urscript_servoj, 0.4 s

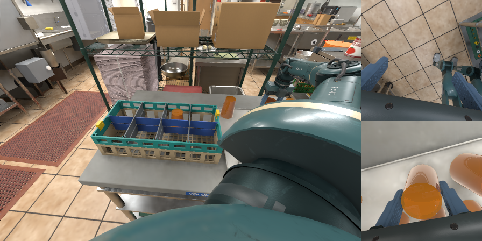R joints 63 96 -89 40 -67 70 -9, 187 -818 92, 7 -9 -99, -77 -64 0, 59. L joints 109 83 -91 106 -82 107 -155, 374 433 257, 0 0 -100, 0 -100 0, 110. Torso joints 431. Base. Head -45 42. Camera 89 -59 516, 53 -52 -67, -70 -71 0
servoj([1.1076, 1.6829, -1.5527, 0.7012, -1.1760, 1.2185, -0.1544]) # right
rq_move(118) # right
servoj([1.9018, 1.4447, -1.5797, 1.8537, -1.4372, 1.8644, -2.7116]) # left
rq_move(0) # left
set_torso([0.431])
set_base([0.000, 0.000, 0.0000])
set_head([-0.7814, 0.7318])

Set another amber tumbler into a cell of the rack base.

servoj([1.1162, 1.7096, -1.4850, 0.7304, -1.2401, 1.2642, -0.1333]) # right
rq_move(132) # right
servoj([1.9017, 1.4458, -1.5797, 1.8538, -1.4372, 1.8642, -2.7125]) # left
